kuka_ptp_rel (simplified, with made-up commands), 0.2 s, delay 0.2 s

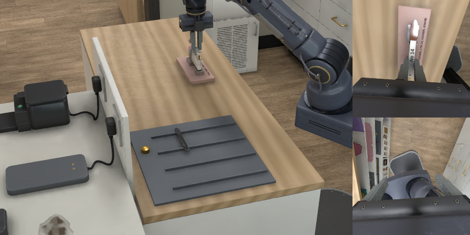R joints -30 -13 4 114 -16 90 53, 252 -170 281, 0 0 -100, -31 -95 0, 110. L joints 9 43 23 74 -37 73 -11, 565 205 111, -1 0 -100, -54 -84 1, 11. Torso joints 495. Base. Camera -666 1672 1000, 57 -63 -53, -75 -66 -2

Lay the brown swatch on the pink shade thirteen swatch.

L: GRIP(8.7)
